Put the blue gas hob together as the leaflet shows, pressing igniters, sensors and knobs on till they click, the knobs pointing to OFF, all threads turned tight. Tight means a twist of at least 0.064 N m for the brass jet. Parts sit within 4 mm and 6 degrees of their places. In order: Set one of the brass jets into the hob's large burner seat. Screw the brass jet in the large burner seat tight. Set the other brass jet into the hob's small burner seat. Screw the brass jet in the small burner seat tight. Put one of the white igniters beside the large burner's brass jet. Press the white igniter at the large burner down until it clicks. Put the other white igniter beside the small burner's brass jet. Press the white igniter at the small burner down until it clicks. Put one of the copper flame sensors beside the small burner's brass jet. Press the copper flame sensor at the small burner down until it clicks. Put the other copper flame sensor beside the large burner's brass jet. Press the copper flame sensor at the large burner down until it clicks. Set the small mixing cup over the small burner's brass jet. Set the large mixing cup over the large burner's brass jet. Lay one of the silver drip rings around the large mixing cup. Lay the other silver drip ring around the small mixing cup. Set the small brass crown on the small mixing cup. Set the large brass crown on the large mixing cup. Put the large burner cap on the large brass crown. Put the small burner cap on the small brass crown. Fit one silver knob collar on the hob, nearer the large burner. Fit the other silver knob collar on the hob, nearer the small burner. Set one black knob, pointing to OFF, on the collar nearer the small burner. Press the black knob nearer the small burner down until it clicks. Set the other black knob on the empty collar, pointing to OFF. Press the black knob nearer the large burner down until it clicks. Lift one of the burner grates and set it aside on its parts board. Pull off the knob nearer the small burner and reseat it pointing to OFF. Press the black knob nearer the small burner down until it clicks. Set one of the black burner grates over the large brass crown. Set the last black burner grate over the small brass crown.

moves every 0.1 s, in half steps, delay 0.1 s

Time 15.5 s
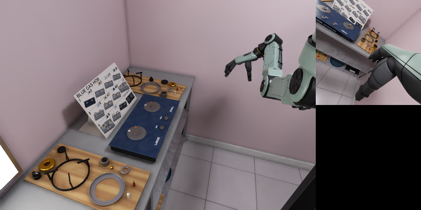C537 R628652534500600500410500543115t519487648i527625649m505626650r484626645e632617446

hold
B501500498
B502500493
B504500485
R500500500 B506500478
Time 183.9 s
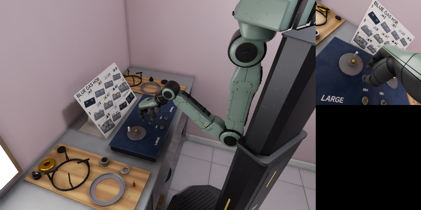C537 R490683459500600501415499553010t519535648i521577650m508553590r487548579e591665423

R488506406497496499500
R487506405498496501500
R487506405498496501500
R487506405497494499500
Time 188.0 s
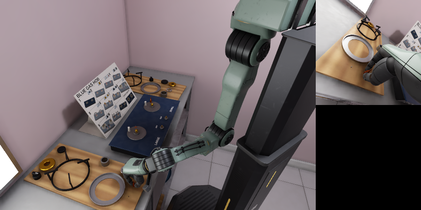C537 R479706385497600502412497547000t519542648i522568650m508552584r487549574e577665424

Rt502511497m500500496r500501497
R500496500
R500476500m500500496r500501497
R500454504
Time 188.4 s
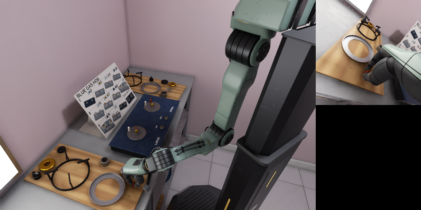C537 R479705385497600502412497547000t519542648i522568650m508552580r487549571e577665424

R497442524m500501497r500501497
R495442550499500498500
R495458575498500496500
R496474593498500496500m500501499r500501499
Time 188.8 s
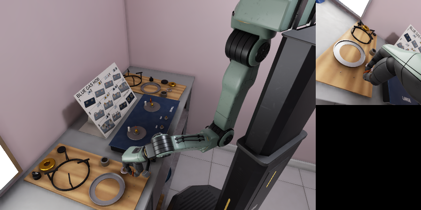C537 R478692395498600501412498547000t519542648i522568650m508553577r487550568e578665425

R494482599498500496500
R494484599501502497500
R494484599
R494484599
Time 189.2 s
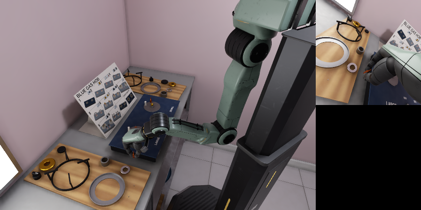C537 R477688417501600500412501547000t519542648i522568650m508554576r487551567e581666427

R494482599
R496482598
R495482596
R493484597503502501500
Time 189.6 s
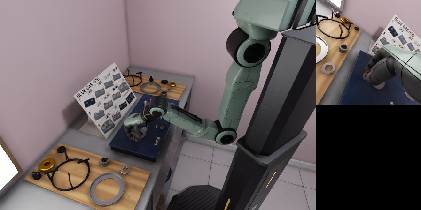C537 R476684437500600500412501547000t519542648i522568650m508554576r487551567e582666427

R494484599504502503500
R495484596502500504500
R495494591503498505500
R496508582
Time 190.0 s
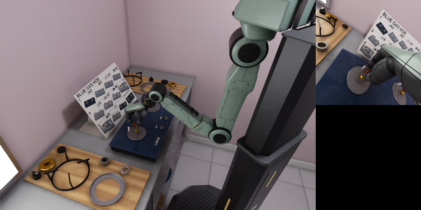C537 R474681458498600500412498547000t519542648i522568650m508554576r487551567e577665428

R499524548
R498532517
R498522501503500501500
R501508497
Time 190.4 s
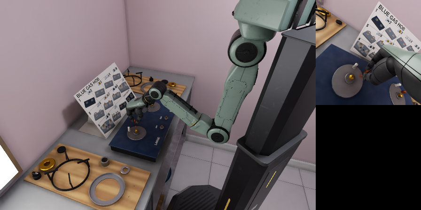C537 R474686468497600501412497547000t519542648i522568650m508554576r487551567e577665428

hold
hold
R500510500501502502500
R500520500
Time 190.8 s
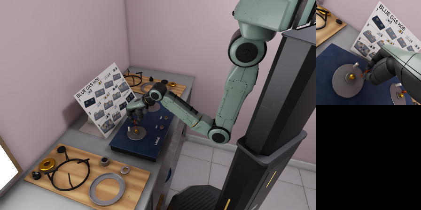C537 R474687467497600502412496547000t519542648i522568650m508554576r487551567e578665428

R500518500
R500512500
R500512500
R500512500t503512497
